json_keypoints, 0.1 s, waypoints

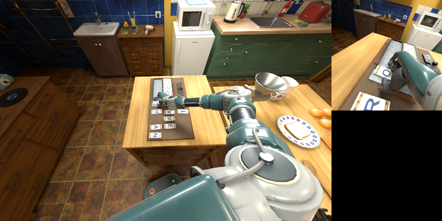R 636 -171 18, 29 37 -88, 93 -33 17, 27, tips 16 18 107, 16 76 107, 7 44 74, -10 42 63, -21 39 59. Base. Head -22 56. Camera 119 -31 683, 52 -21 -83, -38 -93 0
{"arm": {"points": [600.4, -215.2, 124.1, 614.1, -163.1, 14.4, 657.5, -178.5, 22.4], "thumb": [16.4, 17.9, 106.7], "index": [16.4, 75.6, 107.4], "middle": [6.6, 43.5, 73.8], "ring": [-9.7, 41.7, 62.8], "little": [-21.2, 39.3, 58.7]}, "base": [0.0, 0.0, 0.000], "head": [-0.385, 0.973]}

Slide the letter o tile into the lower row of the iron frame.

{"arm": {"points": [650.8, -232.2, 124.7, 661.3, -179.3, 14.9, 705.8, -194.9, 22.0], "thumb": [16.3, 17.5, 106.8], "middle": [6.6, 43.7, 74.4], "ring": [-9.7, 40.7, 64.9], "little": [-20.9, 39.5, 59.0]}, "base": [0.0, 0.1, 0.000], "head": [-0.377, 0.970]}
